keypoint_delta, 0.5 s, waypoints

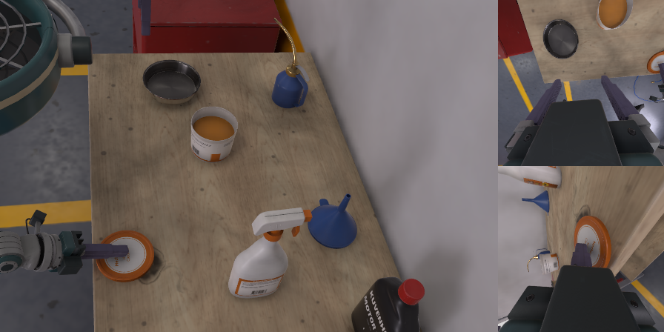R -108 967 526, 80 48 35, -44 87 -19, 0. L -113 696 936, 0 100 0, 20 0 -98, 80. Camera 991, 12 77 62, 99 -16 0

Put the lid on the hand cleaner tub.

R463501493501499500497507498 L499500500
